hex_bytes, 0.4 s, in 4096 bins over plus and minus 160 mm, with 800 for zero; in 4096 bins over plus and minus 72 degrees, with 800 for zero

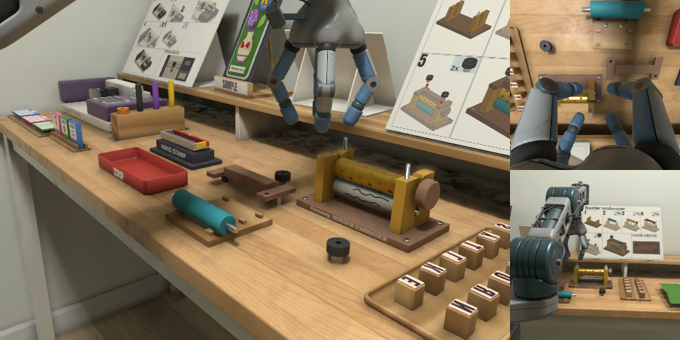R 97 134 657, -1 100 0, 9 0 100, 64, tips 0 -42 157, 41 0 157, 0 41 157, -41 0 157. Base. Camera 280, 0 32 95, 100 -1 0

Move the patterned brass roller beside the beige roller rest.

4DF6968DC8008008009A7800800800800800800800800800800800800800800800
